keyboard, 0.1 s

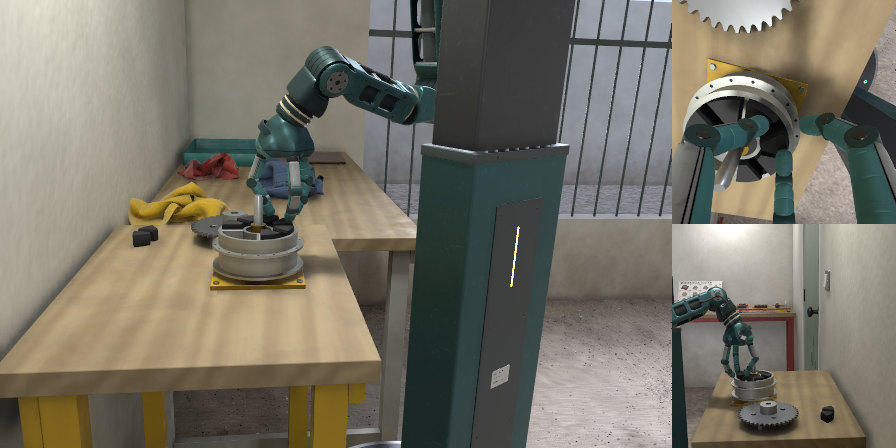R -80 242 963, 0 100 -1, 99 0 -14, 36, tips 0 -26 152, 22 13 152, -23 13 152. Base. Camera 346, 1 27 96, 100 -3 0

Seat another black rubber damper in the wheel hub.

> z2
